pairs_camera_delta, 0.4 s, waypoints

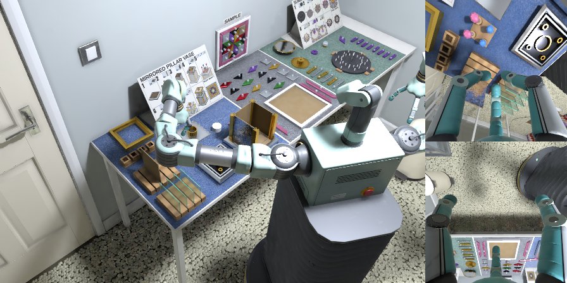R 822 -142 1612, -1 69 73, -98 15 -15, 142, tips 0 -82 147, 71 41 147, -71 41 147. L -144 -31 1612, 0 67 74, 96 -20 19, 22, tips 0 19 147, 16 -10 146, -16 -10 146. Base. Camera 1329, 1 -68 -73

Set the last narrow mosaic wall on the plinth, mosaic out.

R: position x=+0 y=+0 z=+0 thumb thumb_x=+0 thumb_y=+0 thumb_z=+0 middle middle_x=+0 middle_y=+0 middle_z=+0 | L: position x=-118 y=+64 z=-50 rotation rx=-0.3 ry=-17.8 rz=-19.1 grip=+1 thumb thumb_x=+0 thumb_y=+1 thumb_z=+0 index index_x=+0 index_y=+0 index_z=+0 middle middle_x=+1 middle_y=+0 middle_z=+1 | base forward=+0 left=+0 turn_left=+0.0
